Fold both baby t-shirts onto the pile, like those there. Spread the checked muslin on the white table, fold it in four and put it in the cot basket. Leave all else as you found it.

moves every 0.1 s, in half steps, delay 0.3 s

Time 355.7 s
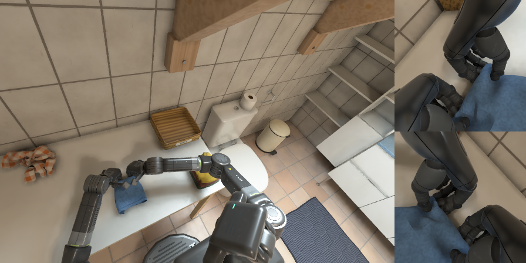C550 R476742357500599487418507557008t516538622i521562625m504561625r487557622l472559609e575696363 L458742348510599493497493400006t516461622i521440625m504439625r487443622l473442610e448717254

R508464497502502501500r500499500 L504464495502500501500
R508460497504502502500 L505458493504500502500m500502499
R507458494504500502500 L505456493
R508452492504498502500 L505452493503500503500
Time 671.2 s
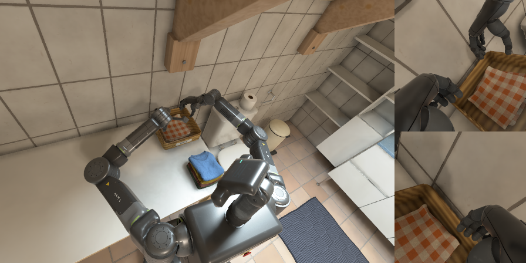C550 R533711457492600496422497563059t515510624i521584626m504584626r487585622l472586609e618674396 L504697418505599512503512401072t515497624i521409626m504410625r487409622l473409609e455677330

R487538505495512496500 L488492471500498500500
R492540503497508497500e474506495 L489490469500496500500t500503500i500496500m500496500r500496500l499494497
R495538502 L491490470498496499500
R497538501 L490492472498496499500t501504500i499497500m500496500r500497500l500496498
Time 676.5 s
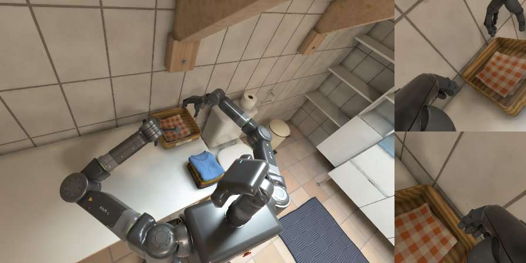C550 R540704454490600498419494558075t515502625i521592626m504592626r487593622l472594608e628673396 L495691395506599511513510401096t515512623i521394624m504394625r487393622l472395602e442676314

R522484490501496503500
hold
hold
hold
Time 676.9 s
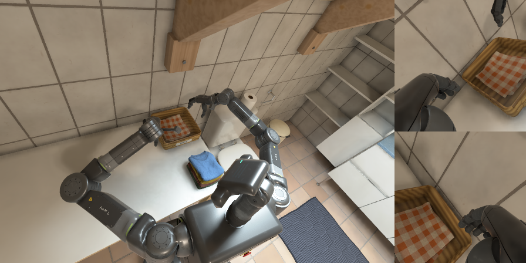C550 R547699451488599499416491554080t514499624i521594626m504594626r487595622l473593608e634673394 L495691395506599511513510401096t515512623i521394624m504394625r487393622l472395602e442676314

hold
hold
hold
hold
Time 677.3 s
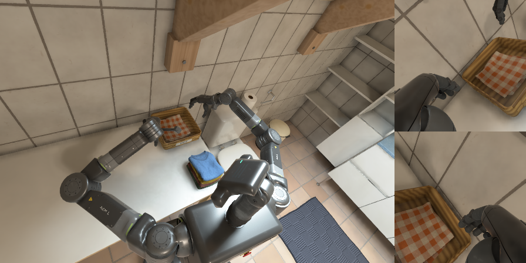C550 R548699451488599499416490553080t514499624i521594626m504594626r487595622l473593608e635673394 L495691395506599511513510401096t515512623i521394624m504394625r487393622l472395602e442676314

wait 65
R506492492t501499500i500501500m500501500r500501500l499504499
R511484483t501497500i500502500m500503500r500502500l499505498
R516478477500502500500t500498500
R520476474t500497500i500503500m500503500r500503500l500503499
R521472470500502500500e529484493
R522470468t500497500i500503500m500503500r500504500l500502499 Le498494499
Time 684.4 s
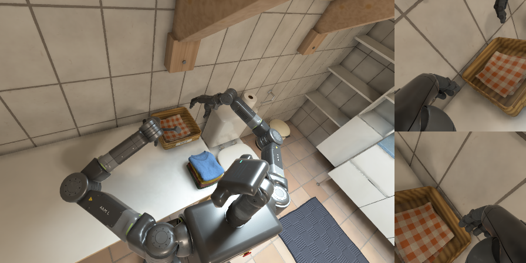C550 R550697449488599499416490553083t515497624i521596626m504596626r487596622l472597606e637672394 L495691395506599511513510401096t515512623i521394624m504394625r487393622l472395602e442676314

R525468467500502500500l500503499
R525468465498502499500t500497500i500503500m500503500r500503500l500504498
R525468465498502499500m500503500r500502500
R525470467500502500500t500497499i500503499m500503499r500503500l500502499
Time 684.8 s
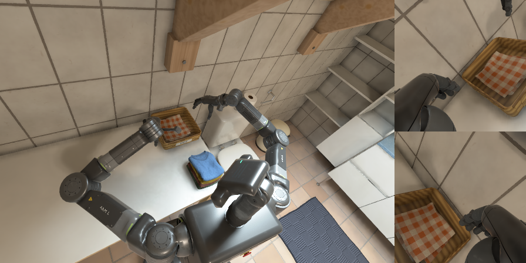C550 R554692443488599500417490555090t515494624i521599626m504599626r487600622l472598606e643670392 L495691395506599511513510401096t515512623i521394624m504394625r487393622l472395602e442676314

R525470467500502500500m500503499l500502499
R522470468t500497499i500503499m500503500r501503499l500502499
R521470470500502500500
R519474471t500499500i500504499
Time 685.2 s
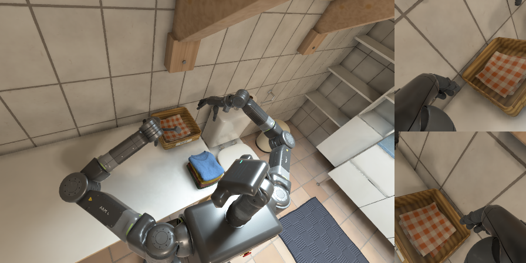C550 R559686437488599500418490556095t515491624i521601626m504602625r487603622l472602604e649668390 L495691395506599511513510401096t515512623i521394624m504394625r487393622l472395602e442675314

R517478475498502499500t500499500i500503499m501501500r500502500l500501499
R513482479t500499500
R509488489m500501500
hold
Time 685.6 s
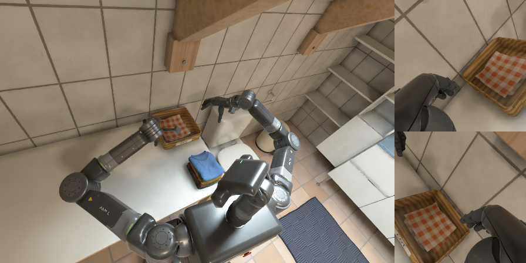C550 R564680431488599500419490557096t515489623i521604625m504605626r488605621l472604603e654666387 L495691395506599511513510401096t515512623i521394624m504394625r487393622l472395602e442675314

hold
R499498497
hold
hold
R499498497
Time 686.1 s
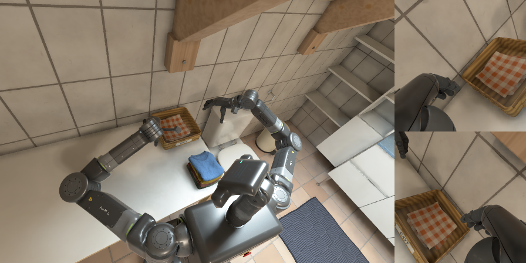C550 R565679429488599499419491558096t515488623i521606624m504606626r488607621l473601604e656665386 L495691395506599511513510401096t515512623i521394624m504394625r487393622l472395602e442675314

R497498497
hold
hold
hold
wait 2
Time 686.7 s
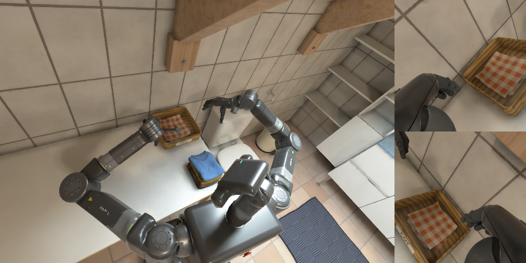C550 R565679429488599499419491558096t515488623i521606624m504606626r488607621l473601604e656665387 L495691395506599511513510401096t515512623i521394624m504394625r487393622l472395602e442675314

hold
hold
hold
hold
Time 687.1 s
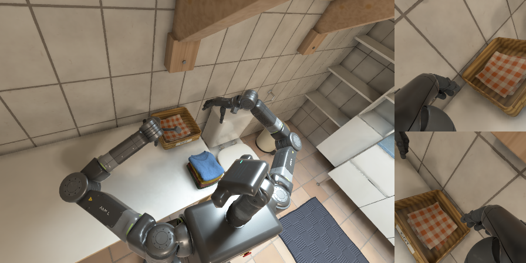C550 R565679429488599499419491557096t515488623i521606624m504606626r488607621l473601604e656665387 L495691395506599511513510401096t515512623i521394624m504394625r487393622l472395602e442675314

hold
hold
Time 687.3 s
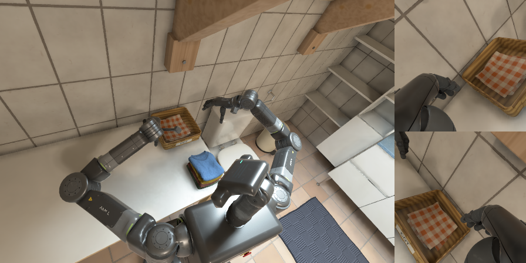C550 R565679429488599499419491557096t515488623i521606624m504606626r488607621l473601604e656665387 L495691395506599511513510401096t515512623i521394624m504394625r487393622l472395602e442675314

hold
hold
hold
hold
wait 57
done
